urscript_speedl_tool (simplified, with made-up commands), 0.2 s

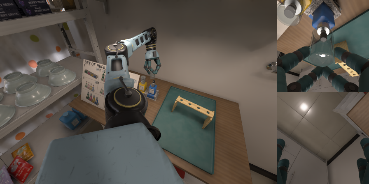R 513 252 -163, 0 100 0, -22 0 98, 112, tips 19 -66 131, 19 66 131, -19 66 131, -19 -66 131. L 101 393 583, 16 87 -46, 94 0 34, 32, tips 18 22 130, 19 -26 131, -19 -5 131, -19 5 131. Base. Head 77 45. Camera 606, 0 70 71, 100 0 0

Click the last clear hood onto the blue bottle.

right: speedl(in_tool([0.000, 0.000, 0.000, 0.00, 0.00, 0.00]), a=5)
right: rq_move(0)
right: set_thumb([0.000, 0.000, 0.000])
right: set_index([0.000, 0.000, 0.000])
right: set_middle([0.000, 0.000, 0.000])
right: set_ring([0.000, 0.000, 0.000])
left: speedl(in_tool([0.001, 0.000, 0.002, 0.00, 0.00, 0.00]), a=5)
left: rq_move(216)
left: set_thumb([0.000, 0.000, 0.000])
left: set_index([0.000, 0.000, 0.000])
left: set_middle([0.000, 0.000, 0.000])
left: set_ring([0.000, 0.000, 0.000])
set_base([0.000, 0.000, 0.00])
set_head([0.00, 0.00])
